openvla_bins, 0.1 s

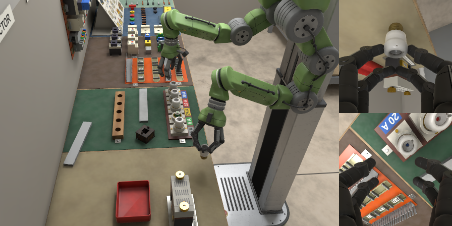R 4 -192 1495, -2 77 64, -58 51 -63, 60, tips 19 -38 147, 18 38 147, -18 38 147, -18 -38 147. L 119 125 1130, -26 95 20, 87 32 -37, 32, tips 18 24 146, 18 -24 146, -18 -8 141, -18 8 142. Base. Camera 927, 2 -77 -64

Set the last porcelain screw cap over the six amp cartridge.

126 126 131 128 117 119 122 128 128 128 128 128 128 128 128 128 128 128 128 121 114 126 130 138 134 35 128 128 128 128 127 128 128 126 130 128 130 129 128 128 128
